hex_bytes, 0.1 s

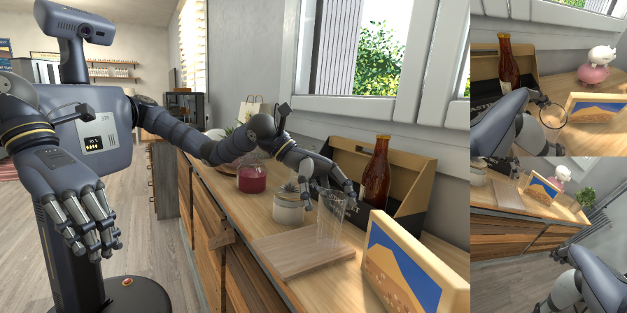R -221 207 323, 0 100 0, 91 0 -42, 96, tips 15 -12 123, 21 106 124, 4 106 125, -13 107 122, -28 104 102. L 192 212 451, 13 72 -68, -98 0 -18, 75, tips 15 -2 125, 24 -92 126, 6 -92 126, -10 -40 62, -22 -40 57. Camera 1150, 0 25 97, 100 -1 0

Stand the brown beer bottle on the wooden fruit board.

8008008008008008000008008008008008008008008008008008008008008008008347FA7848098007F6382800800800800800800800800800800800800800800800
